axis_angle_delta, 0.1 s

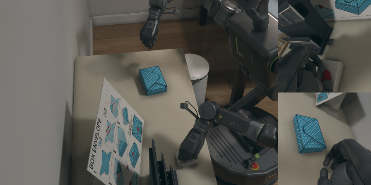R 425 -338 94, 4 3 -100, 79 61 5, 0, tips 18 37 106, 19 58 108, 6 43 74, -10 40 66, -22 39 60. L 579 246 19, 4 2 -100, -91 -42 -5, 10, tips 18 -27 106, 18 -61 108, 6 -44 67, -10 -41 59, -22 -40 54. Camera 1109 971 1352, -29 -62 -73, -89 45 -3

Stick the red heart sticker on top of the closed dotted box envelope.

right position: 0.0 0.0 0.0; thumb: 0.0 0.0 0.0; index: 0.0 0.0 0.0; middle: 0.0 0.0 0.0; ring: 0.0 0.0 0.0; little: 0.0 0.0 0.0
left position: 0.0 0.0 0.6; rotation: -0.04 0.31 -0.95 0.1; gripper: 0.8; thumb: 0.0 -0.1 -0.1; index: 0.0 0.4 -0.2; middle: 0.0 0.0 0.0; ring: 0.0 0.0 0.0; little: 0.0 -0.1 0.1
